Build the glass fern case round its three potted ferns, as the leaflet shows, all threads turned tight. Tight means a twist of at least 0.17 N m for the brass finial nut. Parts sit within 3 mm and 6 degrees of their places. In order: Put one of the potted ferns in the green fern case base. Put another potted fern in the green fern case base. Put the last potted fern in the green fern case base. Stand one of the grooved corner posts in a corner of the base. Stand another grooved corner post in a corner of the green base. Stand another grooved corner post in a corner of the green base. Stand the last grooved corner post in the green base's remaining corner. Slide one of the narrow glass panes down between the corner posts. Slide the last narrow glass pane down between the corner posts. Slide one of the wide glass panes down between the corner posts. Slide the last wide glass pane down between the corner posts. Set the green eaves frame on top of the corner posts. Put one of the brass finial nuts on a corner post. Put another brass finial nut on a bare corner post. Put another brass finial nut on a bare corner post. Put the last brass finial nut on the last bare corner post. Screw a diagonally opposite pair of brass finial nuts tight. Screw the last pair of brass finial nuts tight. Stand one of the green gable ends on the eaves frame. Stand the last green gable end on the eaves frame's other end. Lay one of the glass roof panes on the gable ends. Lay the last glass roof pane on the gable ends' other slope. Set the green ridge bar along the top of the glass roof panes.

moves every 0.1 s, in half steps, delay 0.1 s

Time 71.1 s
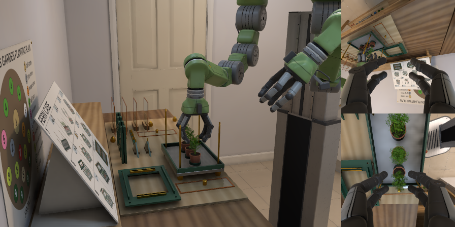C516 R519601536498600499598502521044t519470647i518530646m482530646r482470647e560554600 L566556475437576512481500402052t518534647i518467646m482467646r482534646e627550529

R414476527496544512500
R412488528494554516500
R420488525490556517500
R427490525486558518500
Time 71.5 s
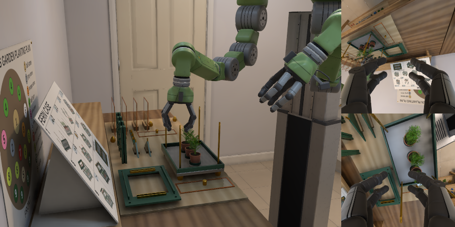C516 R501595541489599498599511488044t519470647i518530646m482530646r482470647e554553601 L565556475437577512481500402052t518534647i518467646m482467646r482534646e627550529

R431490524486558518500
R433490523484556516500
R433490523482554516500
R433492523480554517500
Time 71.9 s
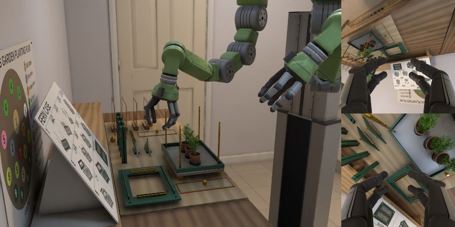C516 R485593545476597494583518447044t519470647i518530646m482530646r482470647e550556604 L566556475437576512481500402052t518534647i518467646m482467646r482534646e627550529

R433492523477554516500
R429490524474554516500
R426490523473552514500
R425492526475548513500
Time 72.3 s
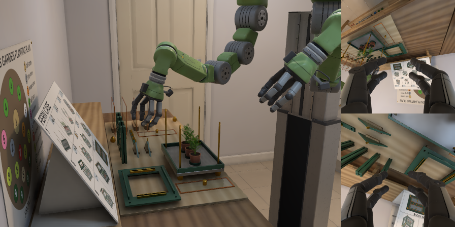C516 R469592550462592491552513416044t519470647i518530646m482530646r482470647e546557606 L565556475437576512481500402052t518534647i518467646m482467646r482534646e627550529

R429490524476542512500
R436492521481532508500
R448496517486522505500
R469504512492510503500
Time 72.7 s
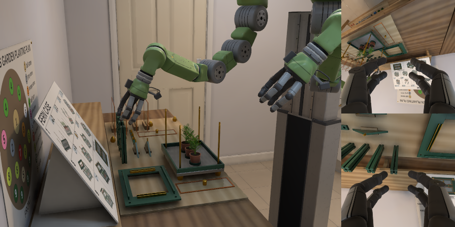C516 R455590553454588489528503404044t519470647i518530646m482530646r482470647e542556607 L566556475437576512481500402052t518534647i518467646m482467646r482534646e627550529

R486512508497502502500
R496510505
hold
hold
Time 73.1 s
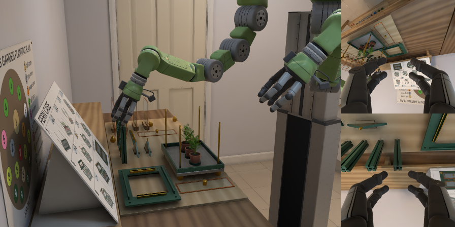C516 R450592555452587488523500403044t519470647i518530646m482530646r482470647e540555608 L565556475437577512481500402052t518534647i518467646m482467646r482534646e627550529

hold
hold
R501520502501500502500t500505500i500495500m500496500r500505500
R501542502
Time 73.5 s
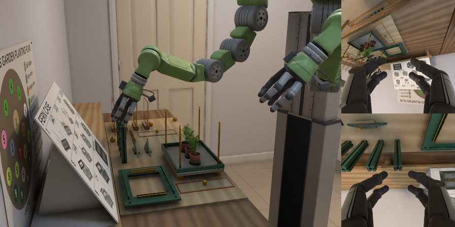C516 R450592555452587488523500403043t519470647i518530646m482530646r482470647e540555608 L566556475437576512481500402052t518534647i518467646m482467646r482534646e627550529

R502554503m500496500
R502550503498500501500t500504499i500495499m500495499r500505499
R502542503t499500500i500499500m500499500r500501500
R502530503t500499500
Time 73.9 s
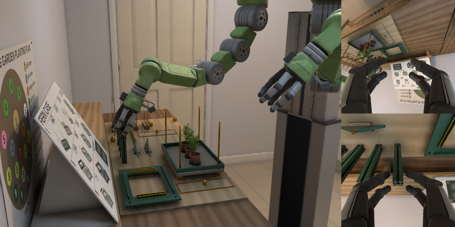C516 R450605555451587489523500403031t519476646i518523646m482524646r482476646e542558609 L565556475437577512481500402052t518534647i518467646m482467646r482534646e627550529

hold
R502502503i500501500
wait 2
Rt500502500i500498500m500498500r500502500
Rt500504500i500496500m500496500r500505500
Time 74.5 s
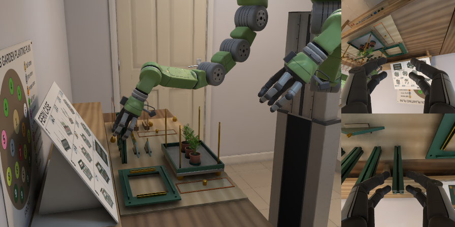C516 R450607555451586488523500403033t519475646i518524646m482525646r482476646e542559609 L566556475437576512481500402052t518534647i518467646m482467646r482534646e627550529

Rt500504500i500496500
Rt500504500i500496500m500496500r500505500
Rt500504500i500496500m500496500r500505500
Rt500504500i500496500m500496500r500505500
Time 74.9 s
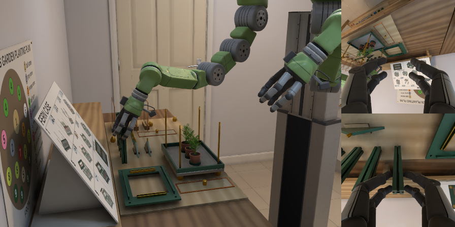C516 R450607555451586488523500403023t519481646i518519646m482520646r482482646e542559609 L565556475437577512481500402052t518534647i518467646m482467646r482534646e627550529

Rt500504500i500496500m500496500r500505500
Rt500504500i500496500m500496500r500505500
Rt500499500i500499500m500496500r500505500
Rt500499500i500501500m500496500r500504500
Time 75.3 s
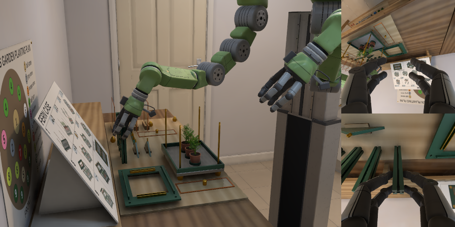C516 R450607555451586488523500403018t519483647i518517647m482515646r482488647e542559609 L566556475437576512481500402052t518534647i518467646m482467646r482534646e627550529

Rm500496500
Rm500496500
Rt500505498i500492497m500494497r500507497
Rt500518493i500475489m500478489r500524488
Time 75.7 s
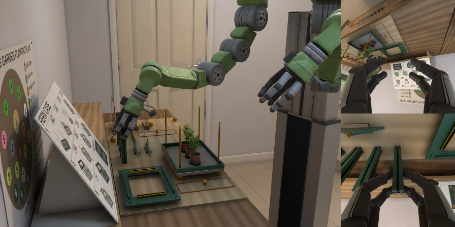C516 R450607555451586488523500403018t519483646i518517646m482510646r482491646e542559609 L565556475437577512481500402052t518534647i518467646m482467646r482534646e627550529

Rt500502499i500497499m500498499r500502499
Rt500513494i500482492m500485493r500514492
Rt500524488i500467481m500471482r500529481
Rt500530483i500459473m500464474r500536473
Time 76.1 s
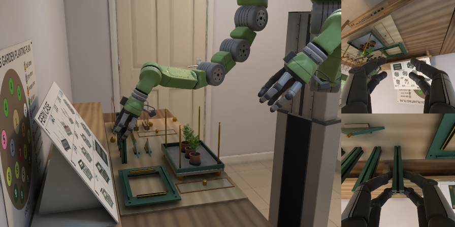C516 R450607555451586488523500403013t519485645i518515645m482506644r482496644e542559609 L565556475437577512481500402052t518534647i518467646m482467646r482534646e627550529

R501494502
R501478502
R504458499m500465475
R522442489
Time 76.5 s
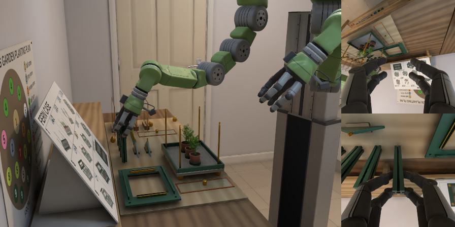C516 R450604555451586488523500403012t519486645i518515645m482506643r482496644e542559609 L565556475437577512481500402052t518534647i518467646m482467646r482534646e627550529

R541436475
R558434464
R568436457
R571436455
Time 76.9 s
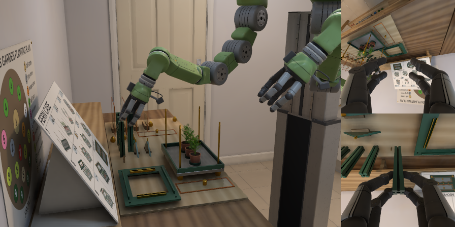C516 R462589547451586488523500403012t519486645i518515645m482506643r482496644e547558605 L566556475437577512481500402052t518534647i518467646m482467646r482534646e627550529

R571438455
R571438455
R571438455
R571438455
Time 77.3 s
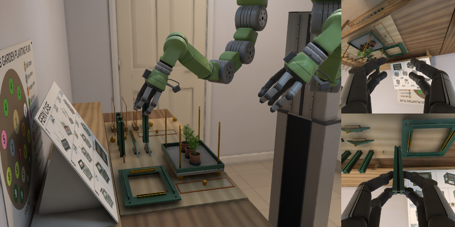C516 R477576537451586488523500403012t519486645i518515645m482506643r482496644e552554599 L565556475437577512481500402052t518534647i518467646m482467646r482534646e627550529

R571438455
R570438457
R569438459
R563444460
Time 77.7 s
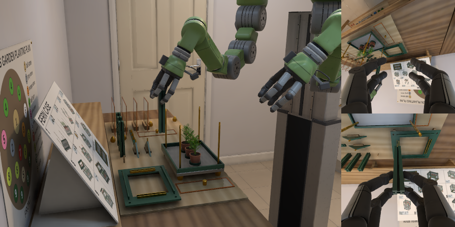C516 R490565528451586488523500403012t519486645i518515645m482506643r482496644e556550593 L566556475437577512481500402052t518534647i518467646m482467646r482534646e627550529

R555450466
R545458473
R537468479
R526488489
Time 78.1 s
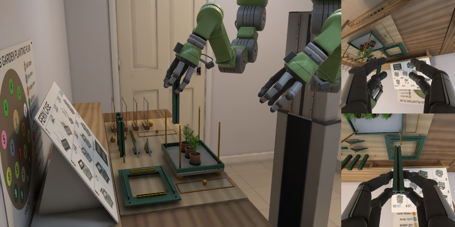C516 R502555520451586488523500403012t519486645i518515645m482506643r482496644e561542586 L566556475437576512481500402052t518534647i518467646m482467646r482534646e627550529

R515504497
R507506500
hold
hold
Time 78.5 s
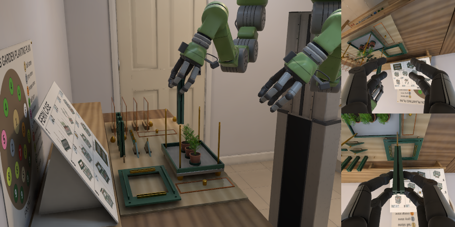C516 R504555518451586488523500403012t519486645i518515645m482506643r482496644e562542585 L565556475437577512481500402052t518534647i518467646m482467646r482534646e627550529

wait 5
R501498504
R501500504500498500500
R501502504
R501504504499498498500
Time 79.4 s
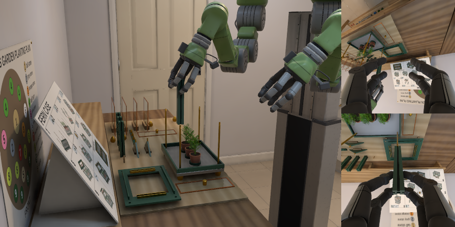C516 R503556519451586488524500403012t519486645i518515645m482506643r482496644e562542586 L566556475437576512481500402052t518534647i518467646m482467646r482534646e627550529

R501506504
R501506504
R502506503
R502506503
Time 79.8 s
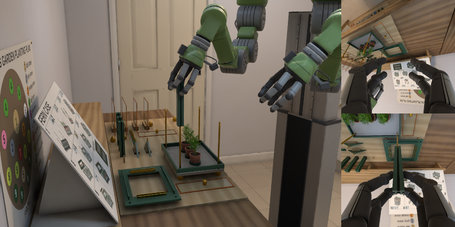C516 R503558519452587487525500403012t519486645i518515645m482506643r482496644e562543586 L566556475437577512481500402052t518534647i518467646m482467646r482534646e627550529

hold
R501500504
hold
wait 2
R502518503
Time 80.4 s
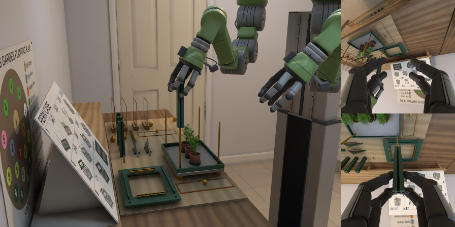C516 R503559519452587487525500403012t519486645i518515645m482506643r482496644e562544586 L566556475437576512481500402052t518534647i518467646m482467646r482534646e627550529

R502542503
R502558503
R501560504
R501564504
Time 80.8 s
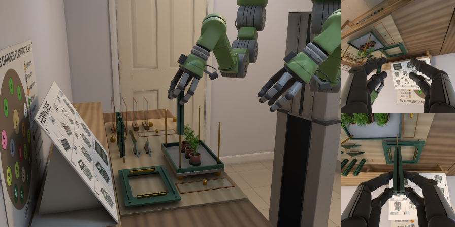C516 R503568519452587488524500403012t519486645i518515645m482506643r482496644e563551589 L566556475437576512481500402052t518534647i518467646m482467646r482534646e627550529

R501564504
R502564503i501459473
R502564503
R502562503
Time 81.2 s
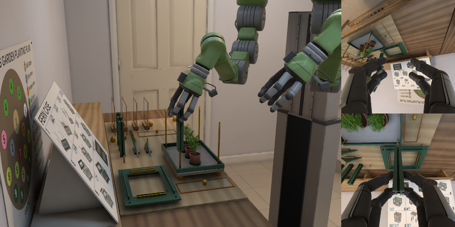C516 R503583518452587488524500403012t519486645i518515645m482506643r482496644e565557592 L566556475437577512481500402052t518534647i518467646m482467646r482534646e627550529

R501560504
R501550504
R501542504
R502528503
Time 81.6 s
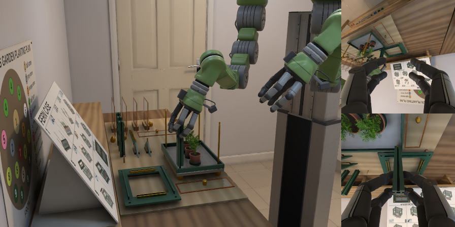C516 R503595519452587488524500403012t519486645i518515645m482506643r482496644e566561594 L566556475437576512481500402052t518534647i518467646m482467646r482534646e627550529

R502518503
hold
hold
R501500504
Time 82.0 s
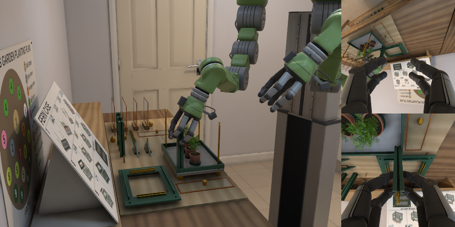C516 R503599519452587487524500403012t519486645i518515645m482506643r482496644e566562595 L566556475437576512481500402052t518534647i518467646m482467646r482534646e627550529

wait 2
Rt499521490i501467482m500472483r500528482
Rt500508497i500488495m500490495r500510495
Rt500499500i500500501m500501500r500499500
Ri500501500
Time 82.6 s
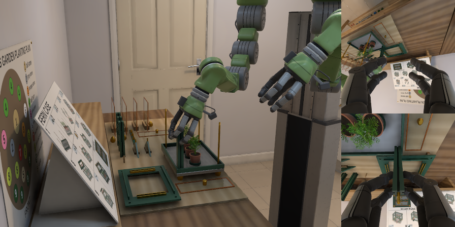C516 R503599519452587487525499403014t519485646i518516646m482506644r482496644e566562595 L566556475437576512481500402052t518534647i518467646m482467646r482534646e627550529

Rt500499500i500501500m500501500r500499500
Rt500498500i500501500m500501500r500499500
Rt500494500i500505500m500507500r500493500
Rt500489500i500510500m500514501r500484501
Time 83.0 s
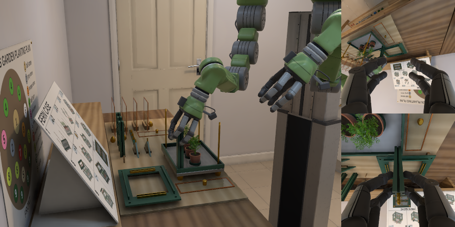C516 R503599519452587487525500403021t519482646i518519646m482510644r482492644e566562595 L565556475437577512481500402052t518534647i518467646m482467646r482534646e627550529

Rt500492501i500508500m500514502r500484502
Rt500497501i500503501m500510502
Rr500494501
Ri500499500
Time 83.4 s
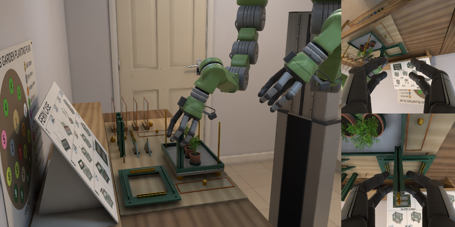C516 R503599519452587487525500403035t519474647i518526647m482523646r482477646e566562595 L566556475437576512481500402052t518534647i518467646m482467646r482534646e627550529

hold
Rm500501500
R501494502
R501474502
R501448504
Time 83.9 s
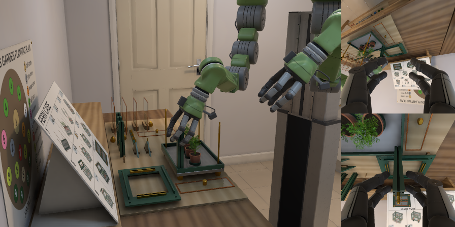C516 R503598519452587488525500403034t519475647i518525646m482525646r482476646e566562595 L566556475437577512481500402052t518534647i518467646m482467646r482534646e627550529

R497422507
R490412514
R462442539502500499500
R433486565502502496500
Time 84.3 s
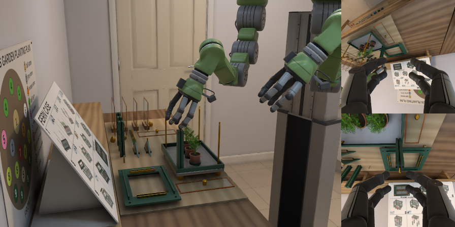C516 R500582522452587487525500403034t519475647i518525646m482525646r482476646e563557594 L566556475437576512481500402052t518534647i518467646m482467646r482534646e627550529

R418508575503502493500
R415510577503500493500
R418510578503500493500
R420510577501502492500
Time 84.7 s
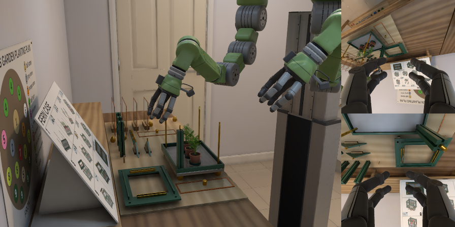C516 R482585538457589489524500403034t519475647i518525646m482525646r482476646e554558601 L565556475437577512481500402052t518534647i518467646m482467646r482534646e627550529

R423508574501502492500
R422508577503502493500
R420510577503500493500
R421512576501500492500
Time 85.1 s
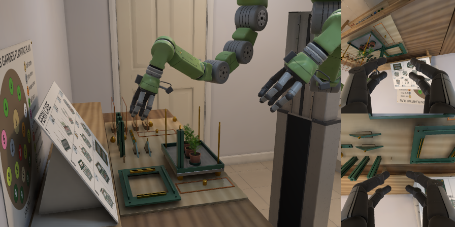C516 R464587554462592491524500403034t519475647i518525646m482525646r482476646e544555607 L566556475437576512481500402052t518534647i518467646m482467646r482534646e627550529

R427508569501502494500
R435508563502502496500
R447506553500500497500
R460506543
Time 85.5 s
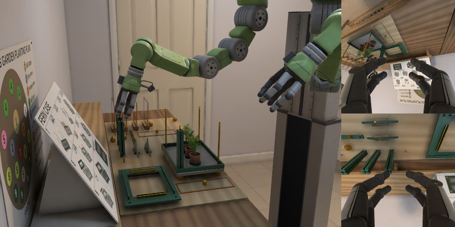C516 R451589566466594492523500403034t519475647i518525646m482525646r482476646e536552610 L565556475437577512481500402052t518534647i518467646m482467646r482534646e627550529

R475510527500500500500
R490516514
R497508507
hold
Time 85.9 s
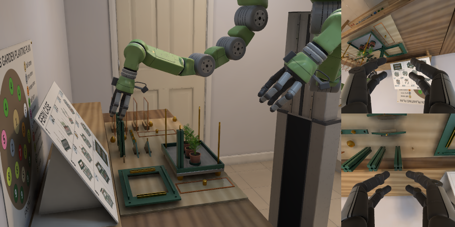C516 R446592571467594492523500403034t519475647i518525646m482525646r482476646e532550613 L565556475437577512481500402052t518534647i518467646m482467646r482534646e627550529

hold
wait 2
R501522502
R502544499
R502554499
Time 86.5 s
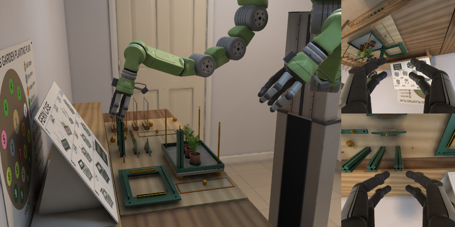C516 R446594571467594492523500403034t519475647i518525646m482525646r482476646e533551613 L566556475437576512481500402052t518534647i518467646m482467646r482534646e627550529

R501552502
R502544503
R502530503
R502514503
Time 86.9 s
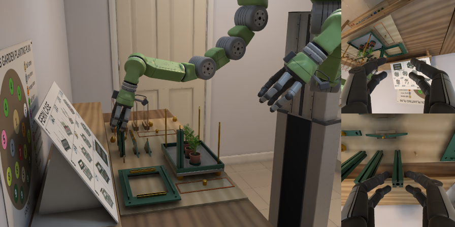C516 R446606571467594492523500403034t519475647i518525646m482525646r482476646e534554614 L565556475437577512481500402052t518534647i518467646m482467646r482534646e627550529

hold
hold
Rt500503500i500498500m500498500r500502500
Rt500505500i500495500m500495500r500505500
Rt500505500
